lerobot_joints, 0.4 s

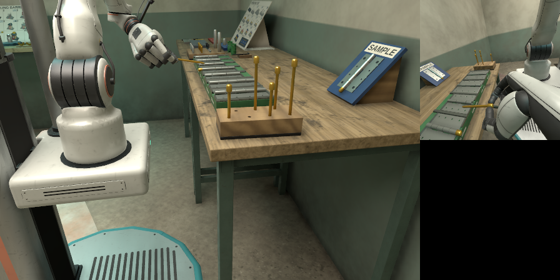R joints -85 20 104 -81 126 158, 295 372 909, 72 -6 -69, -7 -100 1, 0, tips 24 52 154, 26 79 156, 9 64 90, -14 60 80, -31 59 72. Torso joints 362. Base. Camera 244 -710 1118, 13 89 -43, 99 -16 -2
{"j1.pos": -85.1, "j2.pos": 20.1, "j3.pos": 103.6, "j4.pos": -81.4, "j5.pos": 126.3, "j6.pos": 158.4, "grip.pos": 0, "thumb_x.pos": 24.0, "thumb_y.pos": 51.5, "thumb_z.pos": 154.0, "index_x.pos": 25.9, "index_y.pos": 79.3, "index_z.pos": 156.5, "middle_x.pos": 9.2, "middle_y.pos": 63.9, "middle_z.pos": 89.5, "ring_x.pos": -14.0, "ring_y.pos": 60.2, "ring_z.pos": 79.6, "little_x.pos": -31.0, "little_y.pos": 59.4, "little_z.pos": 71.9, "t1.pos": 361.5, "forward.pos": 0.0, "left.pos": 0.0, "turn_left.pos": 0.0}

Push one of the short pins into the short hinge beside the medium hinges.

{"j1.pos": -90.2, "j2.pos": 38.1, "j3.pos": 83.9, "j4.pos": -91.6, "j5.pos": 137.4, "j6.pos": 157.1, "grip.pos": 0, "thumb_x.pos": 26.2, "thumb_y.pos": 63.7, "thumb_z.pos": 148.7, "index_x.pos": 28.0, "index_y.pos": 67.6, "index_z.pos": 150.7, "middle_x.pos": 9.2, "middle_y.pos": 64.1, "middle_z.pos": 89.6, "ring_x.pos": -14.2, "ring_y.pos": 60.5, "ring_z.pos": 79.5, "little_x.pos": -30.2, "little_y.pos": 58.7, "little_z.pos": 72.6, "t1.pos": 361.5, "forward.pos": -0.1, "left.pos": 0.1, "turn_left.pos": 0.0}
